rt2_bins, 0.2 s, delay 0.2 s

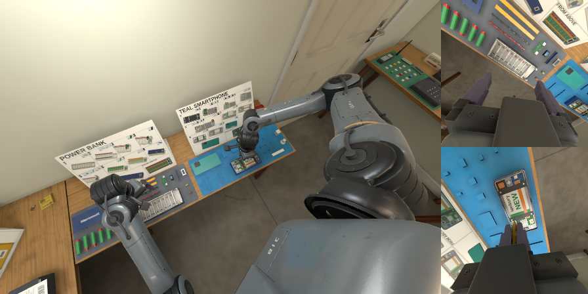R 293 -358 98, 0 0 -100, -83 55 0, 12. L 495 87 221, 0 0 -100, 0 -100 0, 94. Base. Head -52 66. Camera 197 -47 902, 25 -32 -91, -79 -62 0

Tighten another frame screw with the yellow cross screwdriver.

0 130 128 127 128 128 155 233 128 128 128 128 128 128 0 128 128 128 128 128
